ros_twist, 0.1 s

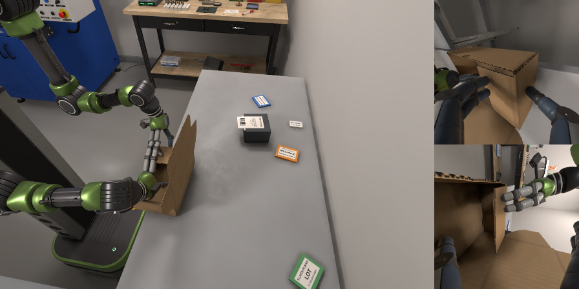R 532 23 104, 15 96 -22, -14 24 96, 126, tips 0 -95 135, 12 102 128, -12 102 129. L 501 104 75, 25 -63 -74, 24 78 -58, 59, tips 0 40 145, 12 -37 146, -12 -35 146. Base. Camera 803 -413 753, -11 65 -75, 99 17 0

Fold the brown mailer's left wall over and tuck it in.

right_twist: {linear: {x: 0.000, y: 0.000, z: 0.000}, angular: {x: 0.00, y: 0.00, z: 0.00}}
right_gripper: {position: 0.126}
right_thumb: {thumb_x: 0.000, thumb_y: 0.021, thumb_z: 0.011}
right_index: {index_x: 0.000, index_y: 0.000, index_z: 0.000}
right_middle: {middle_x: 0.000, middle_y: 0.000, middle_z: 0.000}
left_twist: {linear: {x: 0.005, y: -0.023, z: -0.017}, angular: {x: 0.46, y: 0.00, z: 0.13}}
left_gripper: {position: 0.057}
left_thumb: {thumb_x: 0.000, thumb_y: 0.000, thumb_z: 0.000}
left_index: {index_x: 0.000, index_y: 0.000, index_z: 0.000}
left_middle: {middle_x: 0.000, middle_y: 0.000, middle_z: 0.000}
cmd_vel: {linear: {x: 0.000, y: 0.000}, angular: {z: 0.00}}
